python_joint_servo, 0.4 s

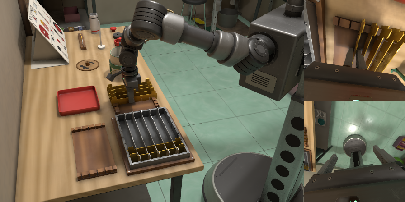R joints 161 8 -124 113 -39 57 -160, 380 -73 333, 0 0 -100, 0 -100 0, 110. L joints -51 134 23 106 -49 15 19, 480 448 28, 0 0 -100, 85 -52 0, 11. Torso joints 599. Camera -356 1223 826, 55 -60 -58, -73 -68 0
right.servo_j([2.811, 0.142, -2.166, 1.965, -0.680, 0.992, -2.799])
right.gripper.move(0.110)
left.servo_j([-0.896, 2.332, 0.410, 1.857, -0.849, 0.267, 0.333])
left.gripper.move(0.011)
torso.move(0.599)

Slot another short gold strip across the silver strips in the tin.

left.servo_j([-0.899, 2.331, 0.409, 1.857, -0.847, 0.263, 0.332])
left.gripper.move(0.000)
